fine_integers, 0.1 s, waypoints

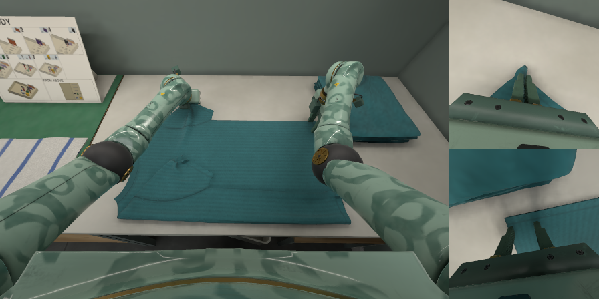R 579 -334 823, 0 0 -100, -100 0 0, 40. L 710 148 818, 62 0 -79, -1 -100 0, 4. Base. Head 0 58. Camera 136 0 1354, 53 0 -85, 0 -100 0
57895,-33438,82350,-22153,22210,-5,4049,71031,14762,81756,-29691,166,-10249,416,0,0,0,9,10134

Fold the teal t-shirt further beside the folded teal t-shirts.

57937,-33445,81923,-22120,22181,-82,4049,70954,14850,81211,-29726,-81,-10187,613,-71,10,-2,-72,10121
